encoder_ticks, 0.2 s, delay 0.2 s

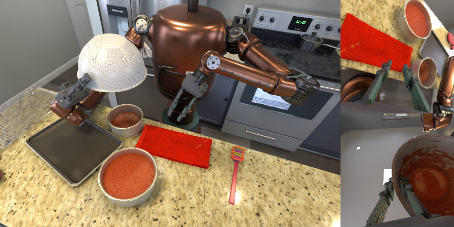R joints 32 31 -10 79 -12 71 77, 595 -218 354, 1 70 71, -97 18 -16, 18. L joints 67 59 -49 133 -112 78 93, 447 54 136, 44 -36 -83, 2 -91 41, 37. Torso joints 424. Camera 1029 175 712, -70 -18 -70, -28 96 4
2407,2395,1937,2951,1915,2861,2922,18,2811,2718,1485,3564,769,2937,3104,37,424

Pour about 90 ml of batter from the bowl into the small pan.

2438,2463,1864,2952,1933,2866,3084,0,2811,2718,1485,3564,769,2937,3105,37,424
